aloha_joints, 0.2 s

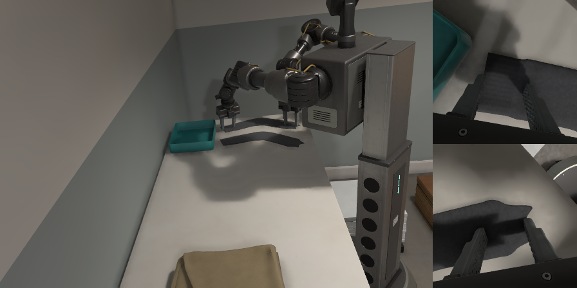R joints 98 24 -123 117 -60 -6 84, 437 -189 19, 0 0 -100, -100 -10 0, 50. L joints 89 -14 -130 35 -50 22 -52, 696 -4 21, 22 -11 -97, -43 -90 0, 50. Torso joints 705. Base. Camera -675 1388 867, 65 -62 -43, -72 -68 -11
[1.548, -0.249, -2.270, 0.619, -0.878, 0.391, -0.913, 0.46, 1.710, 0.417, -2.148, 2.045, -1.048, -0.112, 1.461, 0.46, 0.705, 0.000, 0.000, 0.000]

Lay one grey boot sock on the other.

[1.541, -0.251, -2.273, 0.613, -0.874, 0.391, -0.914, 0.46, 1.706, 0.417, -2.149, 2.041, -1.046, -0.115, 1.458, 0.46, 0.705, 0.000, 0.000, 0.001]
